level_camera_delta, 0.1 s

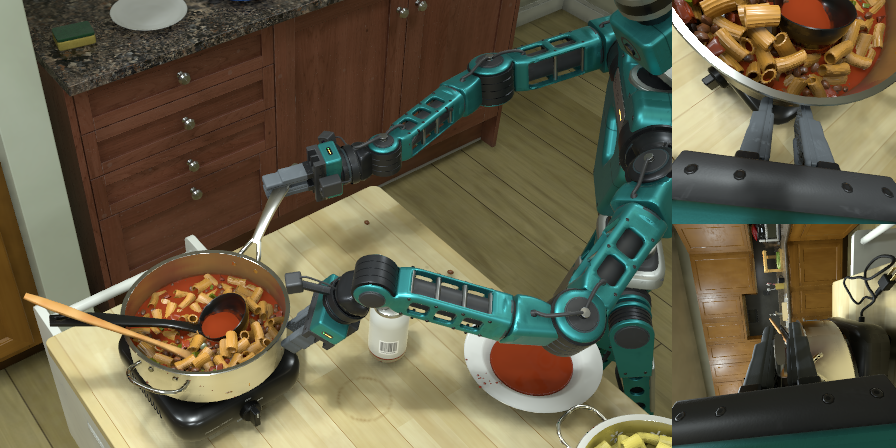R -91 1031 1223, -94 9 -32, 4 99 16, 13. L -42 1109 954, -56 80 20, 20 -10 97, 24. Camera 1241, 1 67 74, 100 -2 0

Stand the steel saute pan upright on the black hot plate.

R503500493498499500488 L498499497500502501499
